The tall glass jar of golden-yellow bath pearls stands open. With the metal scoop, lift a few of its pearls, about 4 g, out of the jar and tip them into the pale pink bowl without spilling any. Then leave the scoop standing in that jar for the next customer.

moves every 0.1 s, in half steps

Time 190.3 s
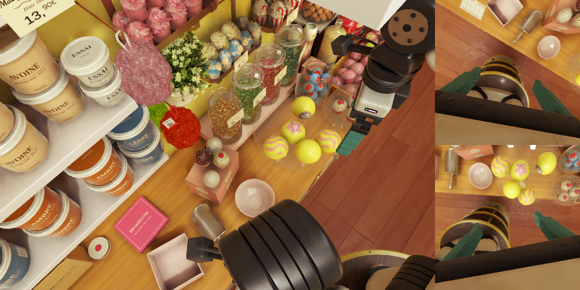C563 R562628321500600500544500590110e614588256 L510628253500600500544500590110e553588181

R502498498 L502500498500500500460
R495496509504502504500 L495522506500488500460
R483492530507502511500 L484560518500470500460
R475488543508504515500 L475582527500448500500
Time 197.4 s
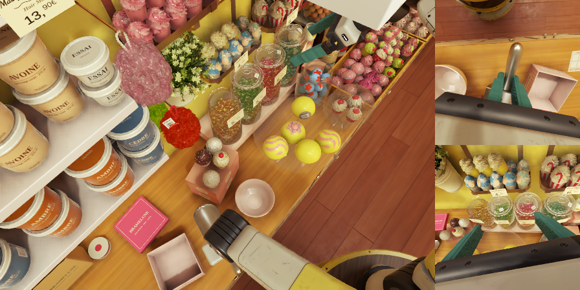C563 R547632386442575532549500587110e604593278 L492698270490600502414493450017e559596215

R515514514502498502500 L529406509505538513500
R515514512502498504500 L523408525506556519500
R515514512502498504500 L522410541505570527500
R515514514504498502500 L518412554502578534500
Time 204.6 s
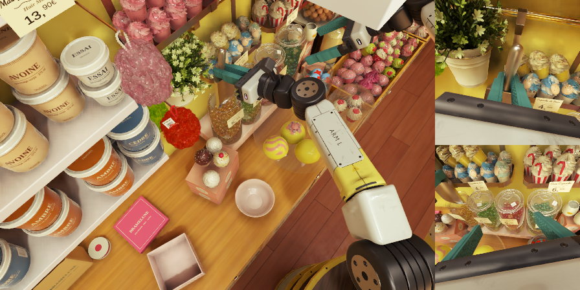C563 R559646401432567531541500591110e606599291 L491642381424523561564509576017e564626253

L501518490504502500500
L501510490
hold
L502498496
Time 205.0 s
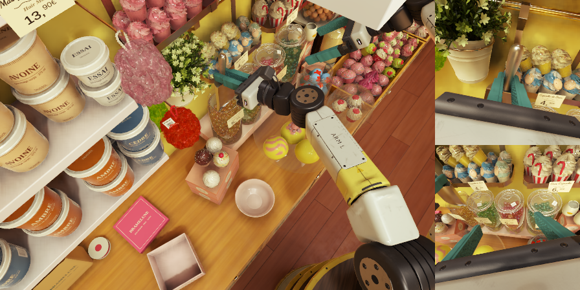C563 R560646401432567531541500591110e606599291 L491645380425521562565507576017e565624252

hold
hold
L500498496e486502500
Le474500499
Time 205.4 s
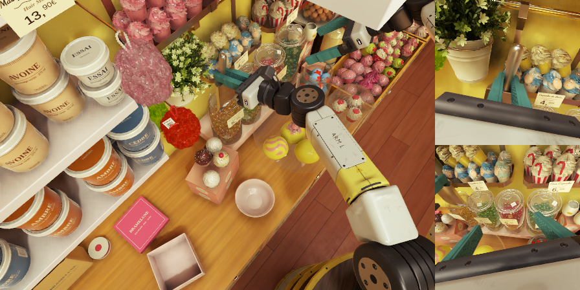C563 R560646401432567531541500591110e606599291 L491645380425522562565508576017e564624252

Le470500497
Le470502497
Le468502498
Le468504498
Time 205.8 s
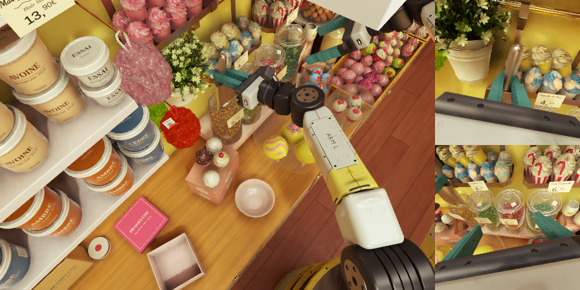C563 R560646401432567531541500591110e606599291 L491645380425522562565507576017e558623251

L503492488508500503500
L509486477519500508500e510480485
L513480471523500511500e520476482
L512482469525500509500
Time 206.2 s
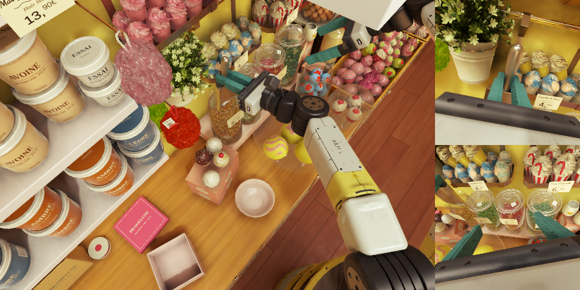C563 R560646401432567531541500591110e606599291 L492643377424511564565502576017e559619247

L514484469525498509500
L514490469525498511500
L515492470525498511500
L517496470525498511500
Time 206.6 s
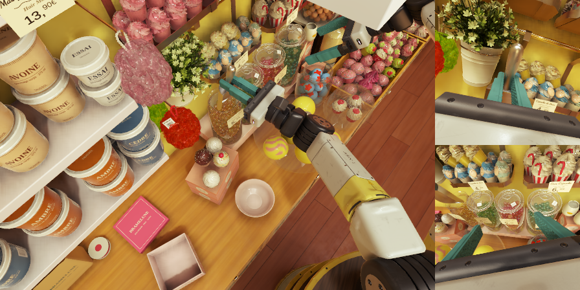C563 R559646401432567531541500591110e606599292 L496640371423493564564493576017e564616245

L515496477519498508500
L507498489509498505500
hold
hold
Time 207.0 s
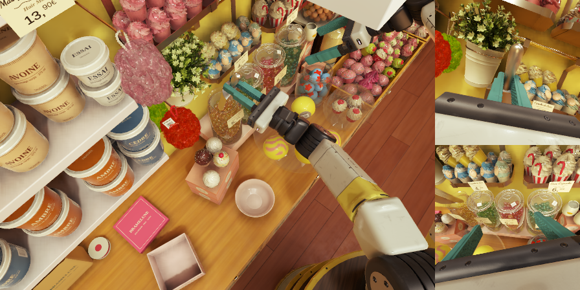C563 R559646401432567531541500591110e606599292 L497641368423484562564489576017e565617246

hold
hold
hold
L501496494
hold
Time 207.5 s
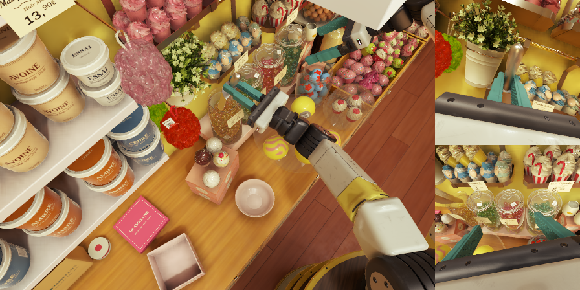C563 R560646401432567531541500591110e606599291 L497640368423484562564489576017e565617245

hold
L500498500
L493508511492502499500
L483518524482502496500
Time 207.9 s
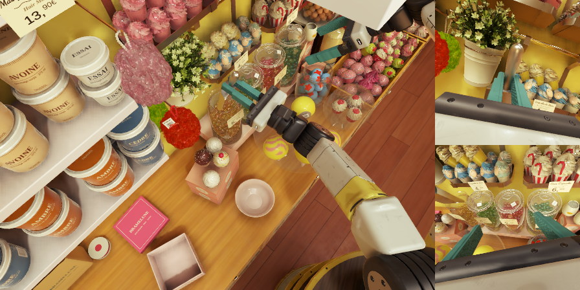C563 R560646401432567531541500591110e606599292 L496642370423487563564492576017e565617246

L481522528478502496500
L483524526480502498500
L486524519486502498500
L489524513488500497500
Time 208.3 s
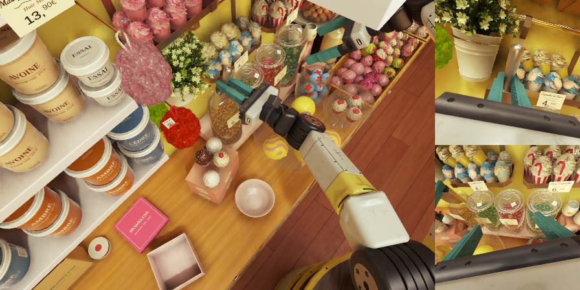C563 R559646401432567531541500591110e606599291 L492648376424498565565500576017e562621249

L491524511487500492500
L491522511483500490500
L493518509477500487500
L497514510474498483500
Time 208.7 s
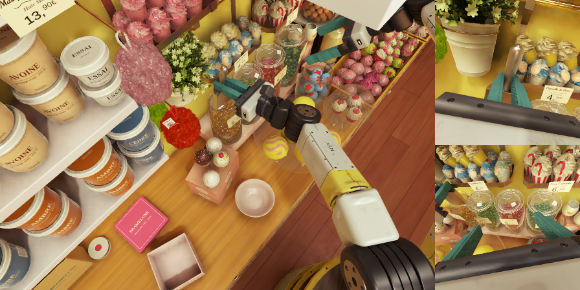C563 R560646401432567531541500591110e606599291 L490652379424513563564506576017e559623251

L499504508475498485500
L502496504481500490500
L502486500489500493500
L502476500494500497500
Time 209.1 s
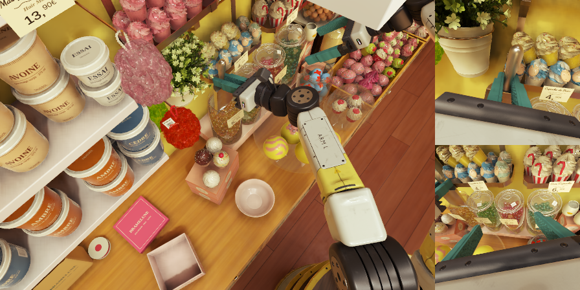C563 R559646401432567531541500591110e606599292 L490650381425526560565510576017e555626252

L502472498
L502470496498500500500
L504470496498500498500
L504470496
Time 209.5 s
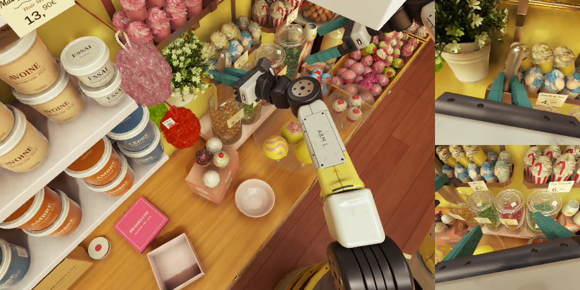C563 R559646401432567531541500591110e606599291 L490644381425528560565511575017e554627252

L504470496500500500500
L505472494498500500500
L503482494
hold
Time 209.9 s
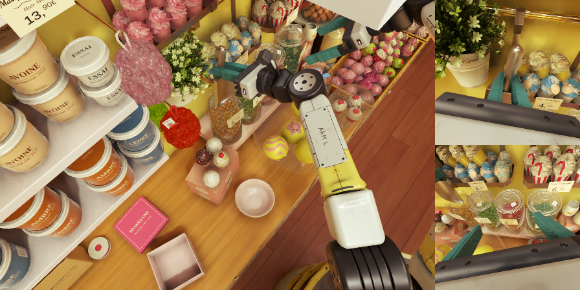C563 R560646401432567531541500591110e606599291 L491640381425529560565512575017e553628253

L500496496
hold
hold
hold
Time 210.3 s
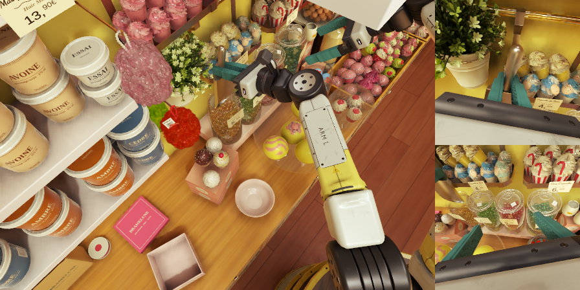C563 R560646401432567531541500591110e606599291 L491640381425529560565512575017e553628253

hold
hold
hold
hold
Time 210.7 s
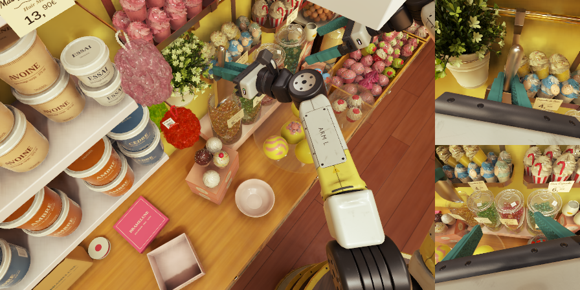C563 R560646401432567531541500591110e606599291 L491640381425529560565512575017e553628253

L508496487512500503500
L513498475521500506500
L515498470521500508500
L513500471521498506500
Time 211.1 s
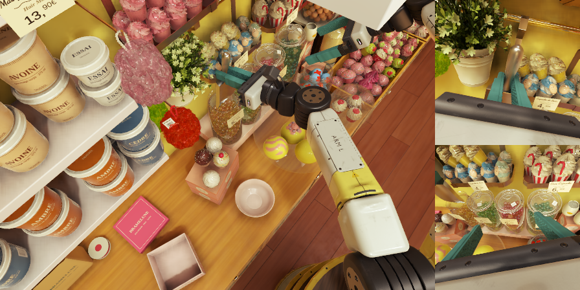C563 R560646401432567531541500591110e606599291 L493640377424517563564504576017e558620247

L513500473523498507500
L515500472523500509500
L515498472523500509500
L513498471523500507500
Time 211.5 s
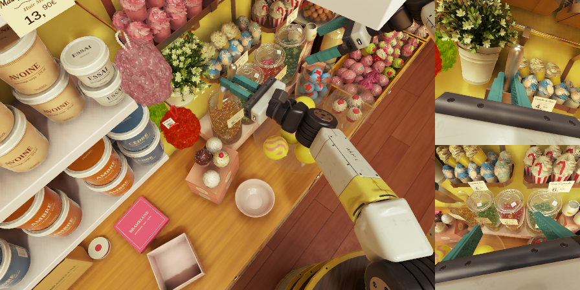C563 R560646401432567531541500591110e606599292 L496640371424501565565495576017e564615244

L513498471523500507500
L513498473521500508500
L508498483513500506500
hold
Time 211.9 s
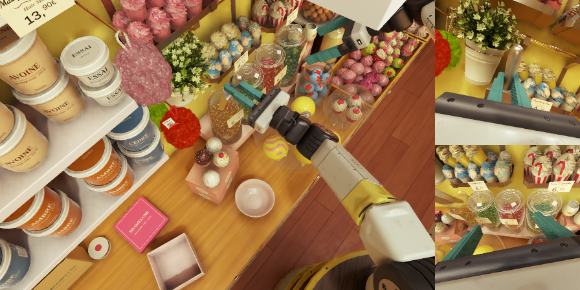C563 R560646401432567531541500591110e606599292 L498641368424489564565488575017e567614243

hold
hold
L502496496
hold
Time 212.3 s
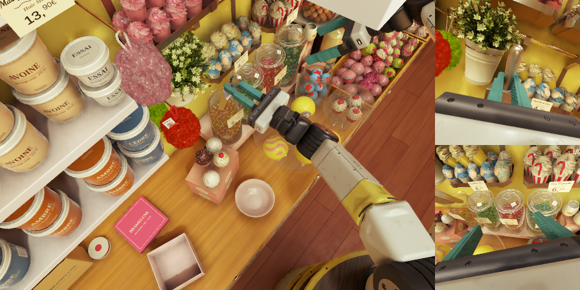C563 R560646401432567531541500591110e606599292 L498640368424489564565488575017e567614243

L498504504496500500500
L488514517488500499500
L481522526482502498500
L481524528480502498500
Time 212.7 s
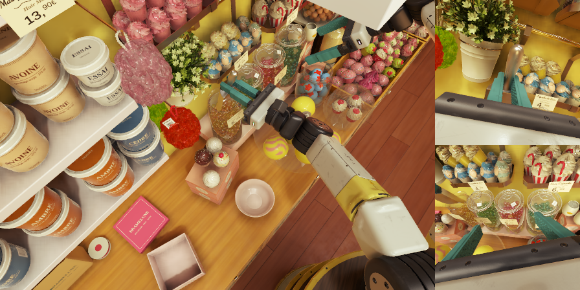C563 R559646401432567531541500591110e606599292 L495645372424497565565495576017e565617246

L484524520484500498500
L490526515490500497500
L493524511490502497500
L491522509487502494500
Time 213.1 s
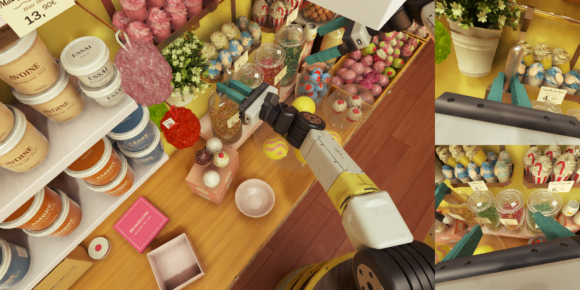C563 R560646401432567531541500591110e606599291 L492650376425505566566501575017e563621249

L491520511481500488500
L493516511476498483500
L495512509472498481500
L497508508472500481500
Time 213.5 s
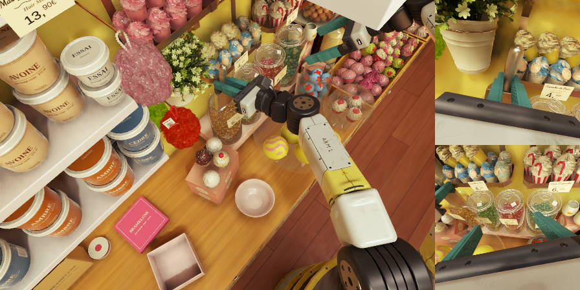C563 R560646401432567531541500591110e606599292 L490652380426525562565507576017e557624251

L500502504478500483500
L502494500485500488500
L502486498491500493500
L502480496494498495500
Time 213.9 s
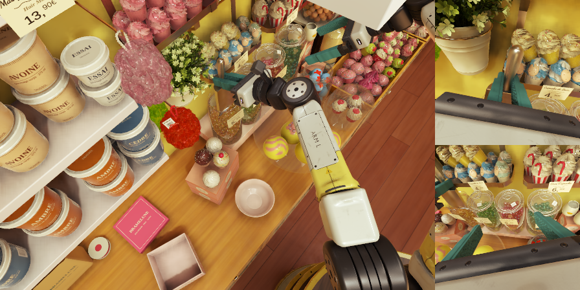C563 R560646401432567531541500591110e606599291 L490650381428537559566510575017e552628253

L502474498496498498500
L504472498
L504470496498500500500
L504470496498500498500
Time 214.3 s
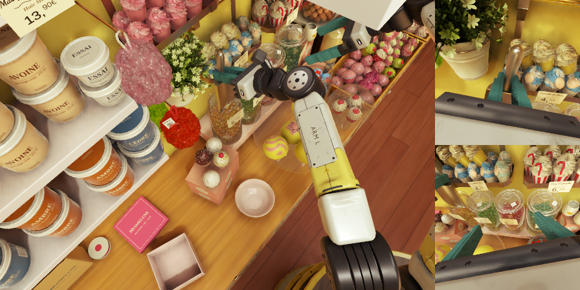C563 R560646401432567531541500591110e606599291 L490645381428539557566511575017e552632255

L502470498
L504470496498500498500
L505480494
L503490494
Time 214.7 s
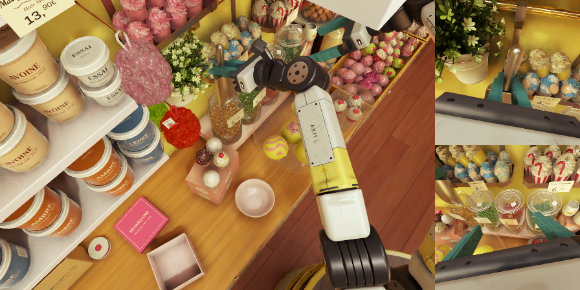C563 R560646401432567531541500591110e606599291 L491640382429541557566510575017e553638259

hold
hold
hold
hold
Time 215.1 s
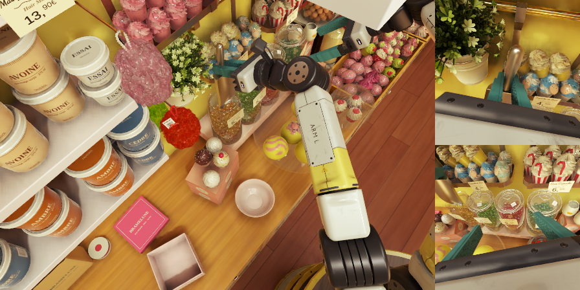C563 R559646401432567531541500591110e606599291 L491640382429541557566510575017e553638260

hold
L501500492
hold
hold
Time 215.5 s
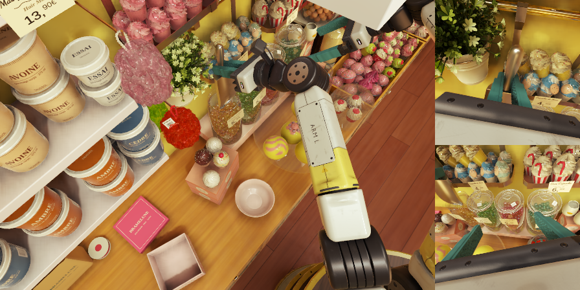C563 R560646401432567531541500591110e606599291 L491640382429541557566510575017e553637259

L503498492
hold
hold
hold
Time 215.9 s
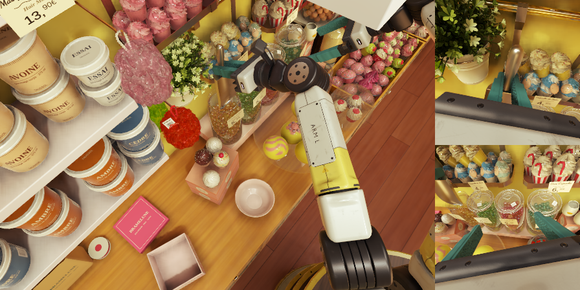C563 R560646401432567531541500591110e606599291 L491640381429541557566510575017e553637259

hold
hold
hold
hold
hold
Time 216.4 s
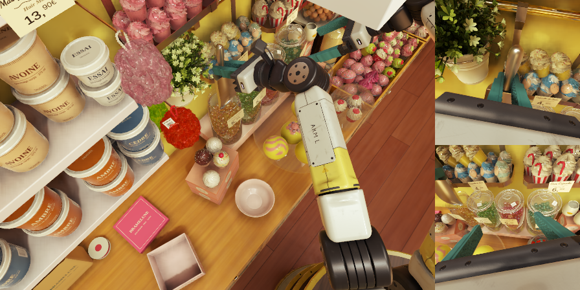C563 R560646401432567531541500591110e606599291 L491640381429541557566510575017e553637259

L502500496508504505500
L503508490515508508500
L502512484517510508500
L504514484519510508500
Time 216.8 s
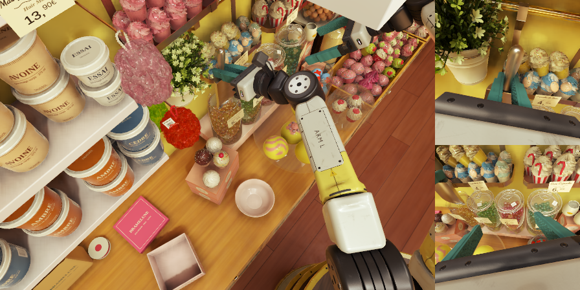C563 R560646401432567531541500591110e606599291 L491642381430532564569507572017e553624250

L502518486523512511500
L502522484523514513500
L502524484519512510500
L503524488515508506500
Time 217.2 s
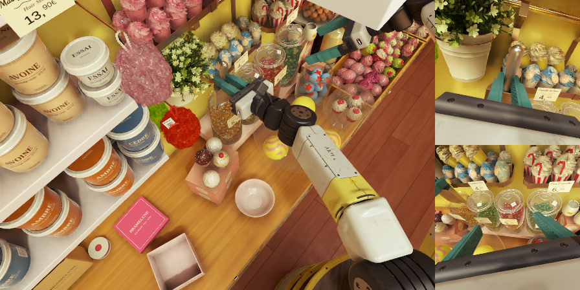C563 R560646401432567531541500591110e606599292 L491647378434515574575502566017e560617245

L503524494
L500522498500500500500
L498522502488498497500
L495518506479498492500
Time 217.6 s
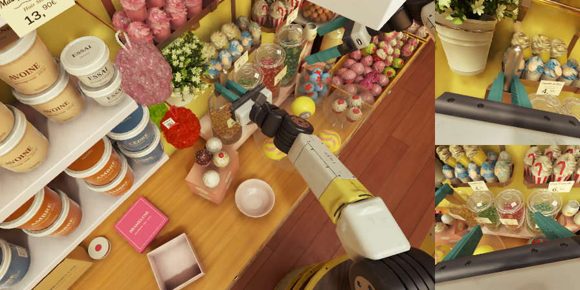C563 R559646401432567531541500591110e606599292 L491652378435515575576503565017e560618246

L499512508475500487500
L501510506475500487500
L502504502479500490500
L502498500485500490500
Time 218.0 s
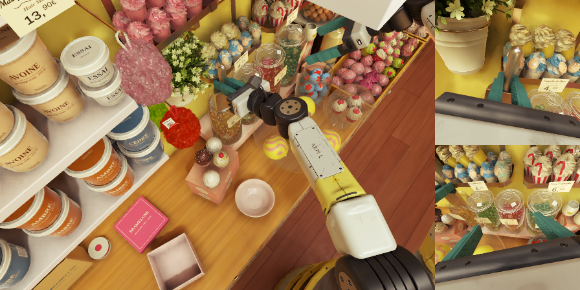C563 R559646401432567531541500591110e606599292 L490653381436531570575507565017e554620247

L502488498489500493500
L504480498
L504476498496502498500
L504472498
